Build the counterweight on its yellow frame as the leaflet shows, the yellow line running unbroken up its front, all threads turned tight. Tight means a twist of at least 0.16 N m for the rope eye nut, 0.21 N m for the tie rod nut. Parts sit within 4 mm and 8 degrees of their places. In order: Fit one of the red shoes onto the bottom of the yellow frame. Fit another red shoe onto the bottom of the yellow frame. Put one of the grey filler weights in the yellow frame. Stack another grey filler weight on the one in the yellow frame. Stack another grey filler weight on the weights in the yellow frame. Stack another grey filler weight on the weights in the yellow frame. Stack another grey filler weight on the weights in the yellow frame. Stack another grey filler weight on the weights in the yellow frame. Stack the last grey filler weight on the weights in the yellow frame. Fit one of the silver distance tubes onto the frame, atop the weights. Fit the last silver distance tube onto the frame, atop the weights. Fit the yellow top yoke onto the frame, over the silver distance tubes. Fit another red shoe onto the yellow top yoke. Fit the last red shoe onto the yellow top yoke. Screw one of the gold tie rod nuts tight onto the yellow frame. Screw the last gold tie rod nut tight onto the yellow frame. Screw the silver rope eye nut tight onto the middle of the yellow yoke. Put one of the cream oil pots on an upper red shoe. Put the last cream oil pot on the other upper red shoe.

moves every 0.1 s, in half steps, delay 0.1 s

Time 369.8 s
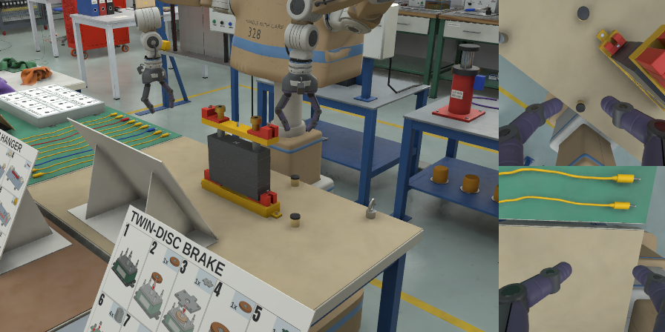C524 R416642696500600500571500571064t500481646i500562647e405545741 L533621583499600500401499487040t500528646i500472647e579528567

L564534477500424500500e560534495
L564534477500426498500e560538497
L564536477500426498500e561540501
L564538477498426500500e562550505
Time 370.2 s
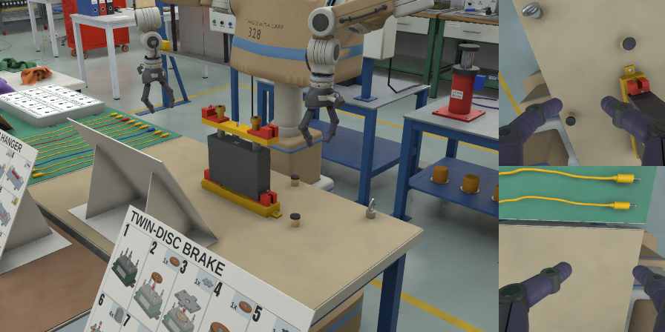C524 R416642696500600500571500571064t500481646i500562647e405545741 L547629577500600501422500437040t500528646i500472647e594536566

L568540478498426500500e569556511
L571540476498426500500e574554518
L571544474500426500500e572554526
L573550475500426498500e565554528
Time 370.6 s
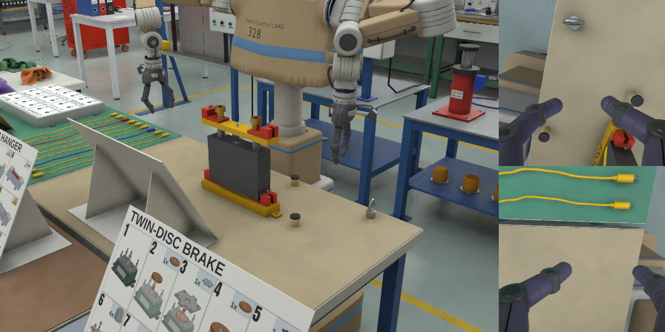C524 R416642696500600500571500571064t500481646i500562647e405545741 L561639572499600500467500406040t500528646i500472647e610548570

L577558474500426498500e560548535
L573562475498434500500
L569568476498440500500
L548564484498460500500
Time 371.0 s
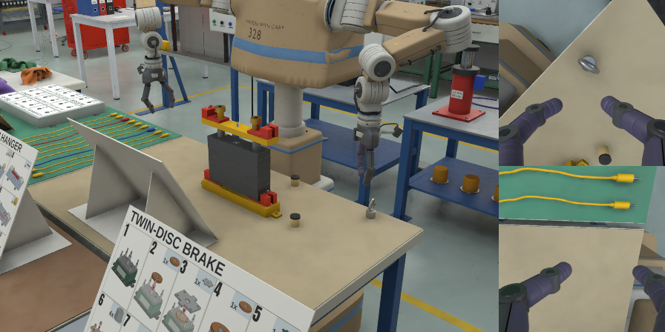C524 R416642696500600500571500571064t500481646i500562647e405545741 L576653566500600501516501401040t500528646i500472647e621556577

L524552491498480500500
L509528498498494500500
hold
hold
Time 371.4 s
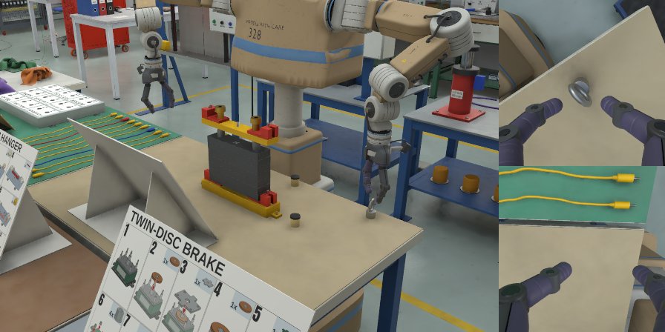C524 R416642696500600500571500571064t500481646i500562647e405545741 L580660565500600501525500403040t500528646i500472647e621557577

hold
hold
hold
L497498503
L495496503
